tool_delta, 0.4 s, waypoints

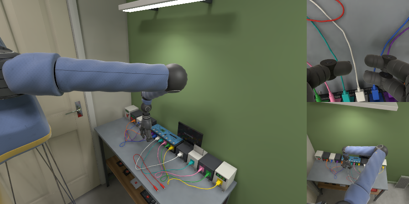R -44 733 940, 0 100 -6, -42 5 91, 19, tips 0 -21 159, 15 20 160, -15 20 160. Base. Camera 814, 1 41 91, 100 -1 0

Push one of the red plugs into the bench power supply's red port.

R525389508489500548500t500500500i500500500m500500500 B500500500
